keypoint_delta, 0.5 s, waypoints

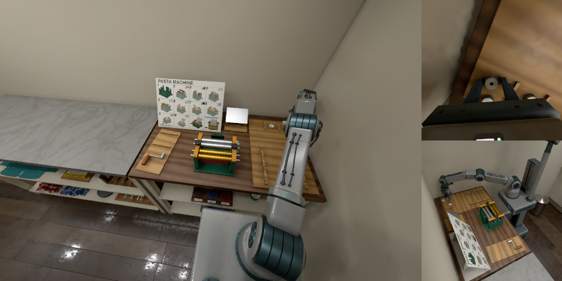R 507 632 663, 0 100 0, -92 0 -38, 44. Base. Camera 657, 0 75 66, 100 0 0

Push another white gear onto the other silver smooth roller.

R500503500463499485537499515 B500500500
